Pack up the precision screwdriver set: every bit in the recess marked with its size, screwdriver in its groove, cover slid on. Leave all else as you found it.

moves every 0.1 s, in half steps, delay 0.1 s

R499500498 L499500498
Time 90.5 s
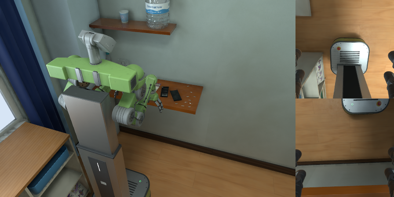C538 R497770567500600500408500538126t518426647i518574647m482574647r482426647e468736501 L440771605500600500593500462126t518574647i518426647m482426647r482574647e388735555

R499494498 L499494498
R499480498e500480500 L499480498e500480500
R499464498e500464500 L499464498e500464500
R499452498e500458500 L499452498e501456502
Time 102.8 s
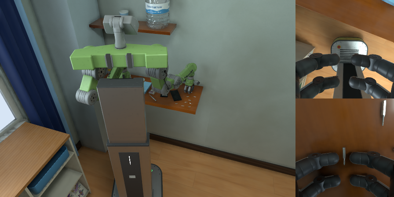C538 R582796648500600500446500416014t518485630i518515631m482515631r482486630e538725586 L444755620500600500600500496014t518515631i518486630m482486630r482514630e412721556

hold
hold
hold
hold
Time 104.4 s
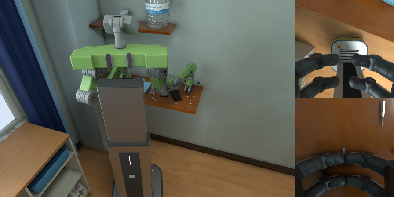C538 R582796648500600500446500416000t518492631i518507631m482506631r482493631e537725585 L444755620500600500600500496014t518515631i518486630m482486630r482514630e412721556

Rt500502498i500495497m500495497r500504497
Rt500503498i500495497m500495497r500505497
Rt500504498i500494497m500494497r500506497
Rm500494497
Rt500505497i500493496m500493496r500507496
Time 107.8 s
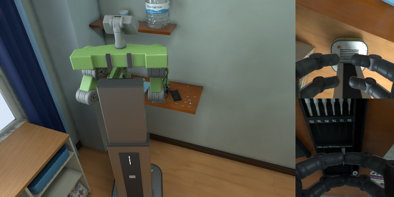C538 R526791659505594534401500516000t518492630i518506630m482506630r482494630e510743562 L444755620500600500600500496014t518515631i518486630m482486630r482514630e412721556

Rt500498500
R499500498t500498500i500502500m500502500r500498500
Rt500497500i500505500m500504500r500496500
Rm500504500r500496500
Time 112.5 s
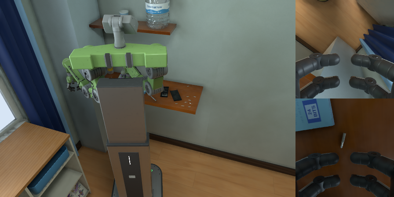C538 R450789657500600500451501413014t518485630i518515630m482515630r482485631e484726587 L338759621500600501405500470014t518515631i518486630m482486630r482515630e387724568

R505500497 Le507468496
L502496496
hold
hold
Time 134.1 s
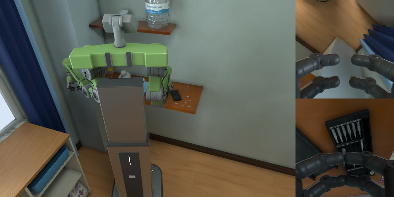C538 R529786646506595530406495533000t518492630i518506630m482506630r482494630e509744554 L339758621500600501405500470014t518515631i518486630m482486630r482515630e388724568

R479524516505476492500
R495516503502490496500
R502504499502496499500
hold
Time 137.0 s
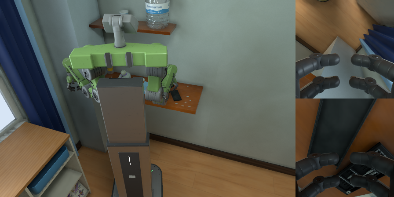C538 R542785641502598522423515439014t518485630i518515631m482515630r482485630e513741558 L339758621500600501405500470014t518515631i518486630m482486630r482515630e387724568

R565498465484416486500
R565500465485414491500
R568502466486414493500
R565504468487416494500
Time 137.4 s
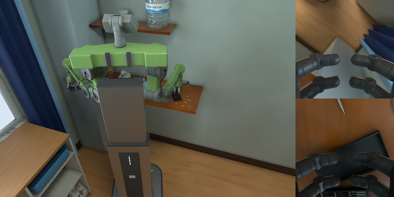C538 R556785633500599510477510403014t518485630i518515631m482515630r482485630e518736561 L339758621500600501405500470014t518515631i518486630m482486630r482515630e387724568

R559510469486422497500
R539516479492446498500
R518518488496470498500
R506512494
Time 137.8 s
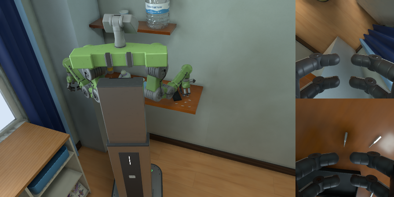C538 R568787627499600502531502405014t518485630i518515631m482515630r482485630e523732564 L339758621500600501405500470014t518515631i518486630m482486630r482515630e387724568

R501502497499496498500
hold
hold
R506506501500502500500
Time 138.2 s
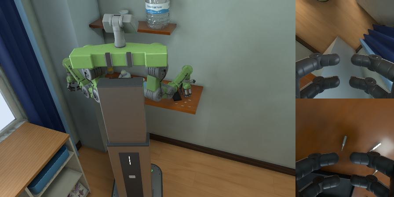C538 R569789627500600500537500407014t518485630i518515631m482515630r482485630e523732565 L339758621500600501405500470014t518515631i518486630m482486630r482515630e388724568

R511516502
R511526502500502500500
R511534502
R508528502500502500500
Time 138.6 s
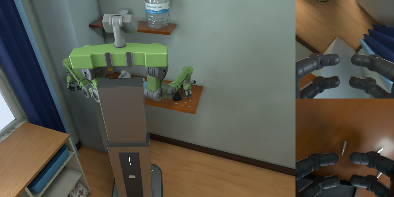C538 R571792627500600500536500407014t518485630i518515631m482515630r482485630e525733566 L339758621500600501405500470014t518515631i518486630m482486630r482515630e387724568

R503516498
R501506497502502499500
hold
hold
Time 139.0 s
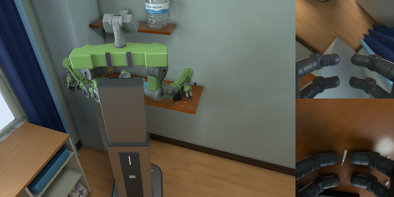C538 R572797628500600500534500406013t518485630i518514630m482515630r482485630e525734566 L339758621500600501405500470014t518515631i518486630m482486630r482515630e388724568

Rt500504501i500498501m500498501r500502501
Rt500506501i500496501m500496501r500504501
Rt500505500i500495500m500495500r500505500
Rt500504500i500495500m500495500r500505500
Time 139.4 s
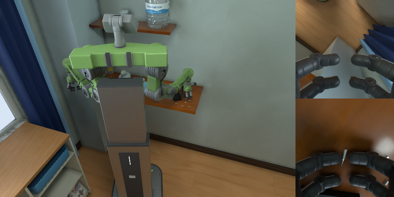C538 R572796628500600500534500406006t518490631i518512631m482513631r482487631e525734566 L339758621500600501405500470014t518515631i518486630m482486630r482515630e387724568

Rt500503500i500495500m500495500r500505500
Rt500503500i500495500m500495500r500505500
Rt500503500i500496500m500495500r500505500
Rt500500499i500498499m500499499r500501499
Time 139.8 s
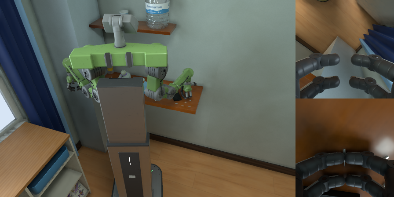C538 R572796628500600500534500406000t518493631i518507631m482507631r482493631e525734566 L339758621500600501405500470014t518515631i518486630m482486630r482515630e387724568

Rt500502498i500495497m500497497r500504497
Rt500502497i500494496m500496496
Rt500504498i500493497m500494497r500506497
Rt500505498i500493496m500494497r500506497
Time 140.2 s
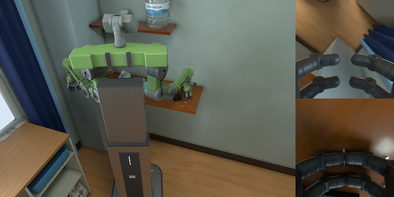C538 R572797628500600500534500406000t518492630i518507630m482506629r482494630e525734566 L339758621500600501405500470014t518515631i518486630m482486630r482515630e388724568

Ri500492496m500493497r500507497
Rt500505497r500507496
hold
R501500497
R499484498500508500500
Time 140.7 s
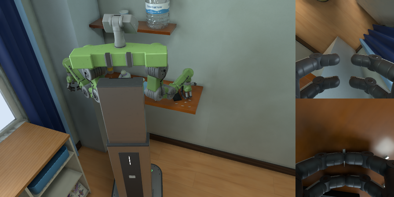C538 R572797628500600500534500406000t518493630i518507630m482506630r482494630e525734566 L339758621500600501405500470014t518515631i518486630m482486630r482515630e387724568

R497464502504522500500
R481446515510548501500
R460442530511572502500
R444460546514582503500
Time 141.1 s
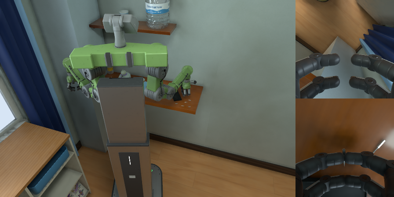C538 R569788630501600505508505400000t518493630i518507630m482506630r482494630e524733565 L339758621500600501405500470014t518515631i518486630m482486630r482515630e388724568

R433484555515584505500
R429496560515584509500
R430498562518584512500
R432500561517584515500
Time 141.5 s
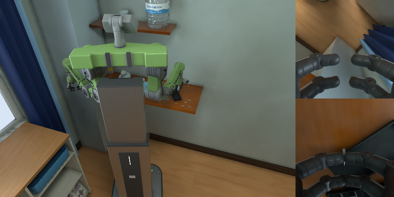C538 R554784643503599515447514417000t518493630i518507630m482506630r482494630e519737566 L339759621500600501405500470014t518515631i518486630m482486630r482515630e387724568

R431500559517584515500
R429500560518584517500
R429500560519582519500
R433504558519580521500
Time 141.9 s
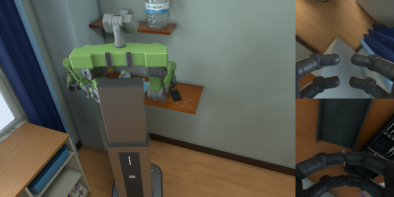C538 R539785658505597525406513467000t518493630i518507630m482506630r482494630e515740569 L339758621500600501405500470014t518515631i518486630m482486630r482515630e388724568

R440512551519574521500
R461520532514550517500
R484524513508526509500
R497514502505512504500
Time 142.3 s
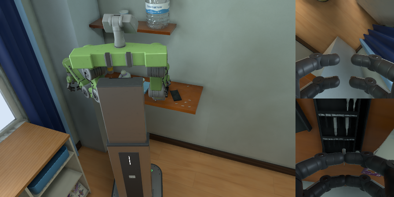C538 R528787667506594532401502511000t518493630i518507630m482506630r482494630e512742572 L339759621500600501405500470014t518515631i518486630m482486630r482515630e388724568

hold
R502500496501500502500
hold
hold
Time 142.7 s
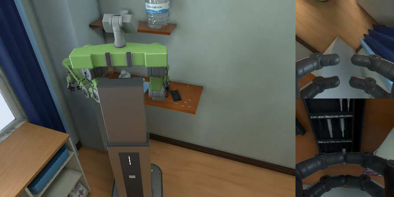C538 R528789668506594534401500516000t518493630i518507630m482506630r482494630e511743571 L339758621500600501405500470014t518515631i518486630m482486630r482515630e388724568

R501506497500498500500
R502512496
R502510496
R502506496
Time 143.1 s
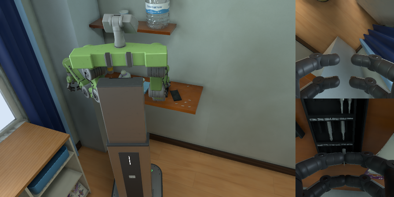C538 R528791667505594534401500516000t518493630i518507630m482506630r482494630e511743571 L339759621500600501405500470014t518515631i518486630m482486630r482515630e388724568

R501502494
R500500493t500504498i500494496m500495497r500505497
Rt500501499i500498499m500498499r500502499
Rt500499500i500501500m500501500r500499500
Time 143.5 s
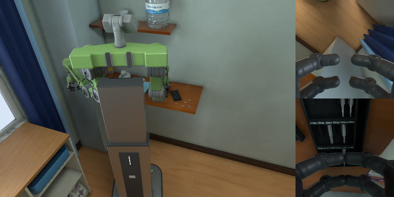C538 R528792667505594534401500516000t518493630i518507630m482506630r482494630e511744570 L339758621500600501405500470014t518515631i518486630m482486630r482515630e388724568

Rt500498500r500499500
Rt500498500i500502500m500502500r500498500
Rt500496500i500505500m500504500r500496500
Rt500497500r500496500
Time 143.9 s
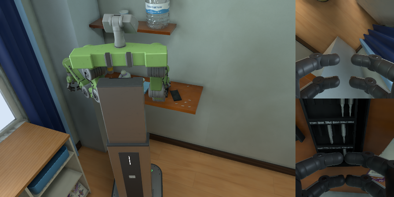C538 R527792667505594534401500516001t518491630i518508631m482508630r482493630e511744570 L339759621500600501405500470014t518515631i518486630m482486630r482515630e388724568

hold
hold
hold
R505480492497494499500t500498500i500502500m500503500r500497500
R510462479495486496500t500497500i500503500m500504500r500496500
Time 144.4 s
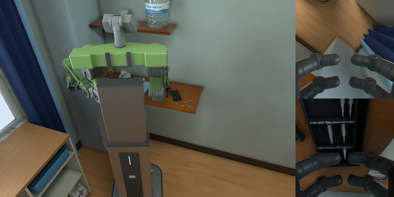C538 R528792667505594534401500516008t518488630i518512631m482511630r482489630e511744570 L339758621500600501405500470014t518515631i518486630m482486630r482515630e388724568

R525464443488472493500
R542476406484458489500
R549488392481452489500
R549496392480452491500
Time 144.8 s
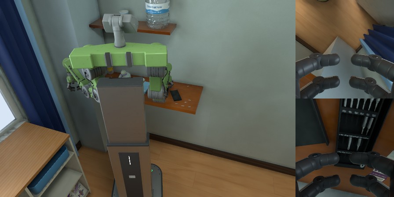C538 R533785655504596528400506495014t518485630i518515631m482515630r482485630e512743565 L339759621500600501405500470014t518515631i518486630m482486630r482515630e388724568

R548500398481454493500
R544502405484458494500
R540502415485462495500
R540500422485464495500
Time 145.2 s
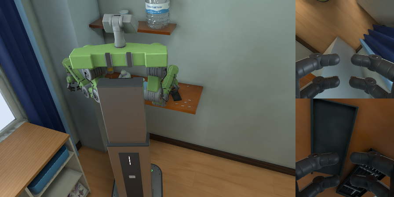C538 R543784633502598517408509461014t518485630i518515631m482515630r482485630e511742554 L339758621500600501405500470014t518515631i518486630m482486630r482515630e387724568

R544500431486466497500
R549502435486468497500
R545504437487468499500
R536504438488470500500
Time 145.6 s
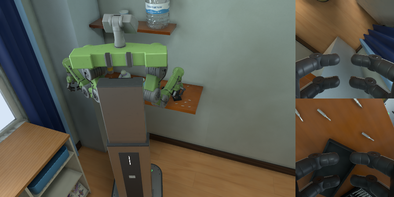C538 R552785617501600508422506438014t518485630i518515631m482515630r482485630e511739549 L339759621500600501405500470014t518515631i518486630m482486630r482515630e387724568

R521512441490472499500
R507518448492476498500
R496516464494486499500
R493510481497494499500
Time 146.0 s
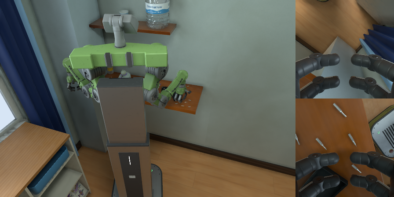C538 R557787605500600501437501422014t518485630i518515631m482515630r482485630e509738545 L339758621500600501405500470014t518515631i518486630m482486630r482515630e387724568

hold
R501502497
Re503484501
hold
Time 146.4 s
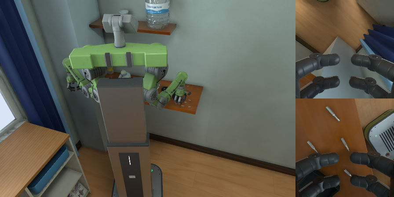C538 R556789602500600500439500421014t518485630i518515631m482515630r482485630e508738544 L339759621500600501405500470014t518515631i518486630m482486630r482515630e387724568

hold
R502506496500500500500
R505514492
R508526490500498500500
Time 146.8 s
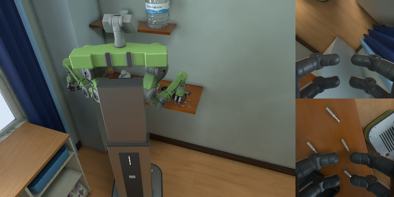C538 R556789602500600500439500421014t518485630i518515631m482515630r482485630e508737543 L339758621500600501405500470014t518515631i518486630m482486630r482515630e387724568

R508534490500496500500
R506530494500496500500
R502518496
R501508497
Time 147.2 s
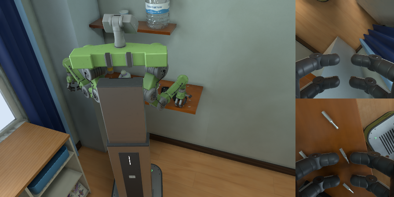C538 R558796601500600499441499419014t518485630i518515631m482515630r482485630e507739543 L339758621500600501405500470014t518515631i518486630m482486630r482515630e387724568

hold
hold
Rt500503500i500498500m500498500r500502500
Rt500506500i500495500m500496500r500504500
